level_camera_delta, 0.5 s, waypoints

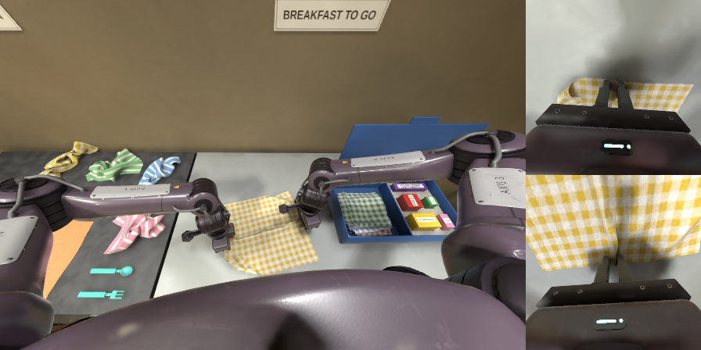R 150 656 251, 0 100 0, -24 0 97, 14. L -135 656 181, 0 100 0, -24 0 97, 14. Base. Head -8 54. Camera 669, 0 81 59, 100 0 0

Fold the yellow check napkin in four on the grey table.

R502504500499500499495 L500504500500500500494 B500501500 E500499
